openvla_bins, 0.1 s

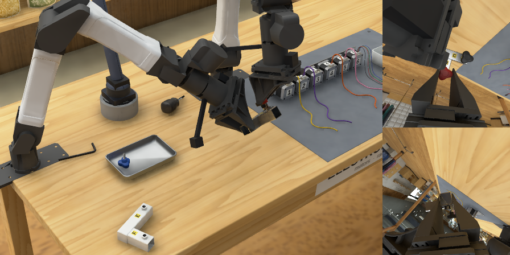R 130 2 1488, 80 42 43, -57 29 77, 25. L 165 -70 1483, 13 91 39, 57 -39 72, 27. Camera 986, 2 -80 -60

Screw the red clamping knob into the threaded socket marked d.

128 128 128 128 128 128 50 128 128 128 136 140 130 136
